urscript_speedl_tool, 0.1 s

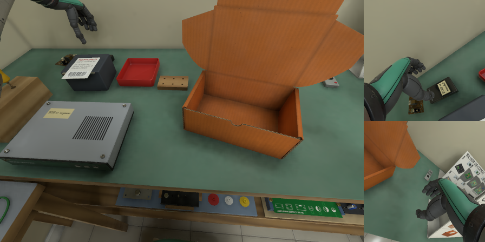R 402 184 183, 0 100 0, 12 0 99, 52, tips 15 13 124, 21 80 125, 4 80 125, -12 81 121, -28 82 109. L -352 227 611, 3 99 11, -12 11 -99, 71, tips 15 -4 124, 21 -90 125, 4 -90 125, -13 -90 122, -27 -92 108. Base. Head 7 34. Camera 335, -3 77 63, 100 3 0

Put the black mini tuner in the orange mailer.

speedl(in_tool([0.000, 0.000, 0.000, 0.00, 0.00, 0.00]), a=5) # right
rq_move(117) # right
set_thumb([0.000, 0.000, 0.000]) # right
set_index([0.000, 0.000, 0.000]) # right
set_middle([0.000, 0.000, 0.000]) # right
set_ring([0.000, 0.000, 0.000]) # right
set_little([0.000, 0.000, 0.000]) # right
speedl(in_tool([0.001, 0.025, 0.061, -0.10, -0.03, -0.04]), a=5) # left
rq_move(66) # left
set_thumb([0.000, 0.000, 0.000]) # left
set_index([0.000, 0.000, 0.000]) # left
set_middle([0.000, 0.000, 0.000]) # left
set_ring([0.000, 0.000, 0.000]) # left
set_little([0.000, 0.000, 0.000]) # left
set_base([0.000, 0.000, 0.00])
set_head([0.00, 0.00])
